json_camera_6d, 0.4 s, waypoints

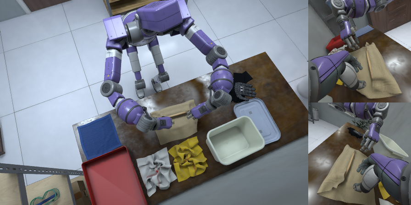R 54 118 1155, -2 22 97, 99 -11 5, 37, tips 15 21 124, 24 73 125, 6 73 125, -10 40 66. L 231 60 1175, -7 23 97, 86 -49 18, 36, tips 15 -21 124, 23 -72 126, 6 -72 125, -10 -41 66. Base. Camera 1200, 0 -35 -94
{"right": {"position": [0.054, 0.118, 1.155], "rotation": [-0.121, -0.969, 0.217, 0.992, -0.113, 0.051], "gripper": 0.037, "thumb": [0.015, 0.021, 0.124], "index": [0.024, 0.073, 0.125], "middle": [0.006, 0.073, 0.125], "ring": [-0.010, 0.040, 0.066]}, "left": {"position": [0.231, 0.060, 1.175], "rotation": [-0.512, -0.843, 0.167, 0.857, -0.485, 0.176], "gripper": 0.036, "thumb": [0.015, -0.021, 0.124], "index": [0.023, -0.072, 0.126], "middle": [0.006, -0.072, 0.125], "ring": [-0.010, -0.041, 0.066]}, "base": [0.000, 0.000, 0.000]}

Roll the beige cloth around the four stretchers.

{"right": {"position": [0.056, 0.126, 1.147], "rotation": [-0.074, -0.949, 0.306, 0.997, -0.069, 0.027], "gripper": 0.040, "thumb": [0.015, 0.020, 0.124], "index": [0.024, 0.074, 0.125], "middle": [0.006, 0.074, 0.125], "ring": [-0.010, 0.040, 0.066]}, "left": {"position": [0.237, 0.066, 1.167], "rotation": [-0.557, -0.795, 0.241, 0.830, -0.521, 0.198], "gripper": 0.039, "thumb": [0.015, -0.020, 0.124], "index": [0.023, -0.073, 0.126], "middle": [0.006, -0.074, 0.125], "ring": [-0.010, -0.040, 0.066]}, "base": [0.000, 0.000, 0.000]}
